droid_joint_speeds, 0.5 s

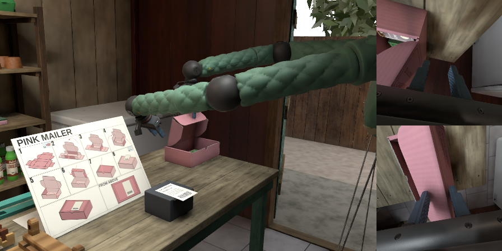R joints 88 7 -99 68 -90 80 -24, 893 146 206, 3 0 -100, 100 -7 3, 37. L joints 73 34 -84 51 126 -72 91, 992 259 121, -5 -69 -72, 100 -7 0, 36. Torso joints 771. Base. Camera 25 1490 538, 53 -81 -23, -83 -55 2

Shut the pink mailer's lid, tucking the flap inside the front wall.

[0.00, 0.07, -0.11, 0.32, -0.26, -0.16, 0.31, 0.63, 0.06, -0.16, -0.23, 0.19, -0.37, 0.22, 0.42, 0.67, 0.000, 0.000, 0.000, 0.000]
